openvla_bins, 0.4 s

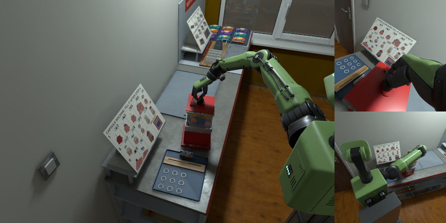R 186 -69 1366, 1 85 52, -100 1 2, 0, tips 32 56 114, 23 53 124, 4 54 123, -10 43 56. Base. Camera 1210, -2 -74 -67

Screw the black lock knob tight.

124 127 129 128 128 128 0 127 120 132 128 132 132 128 131 131 128 129 127 128 128 128
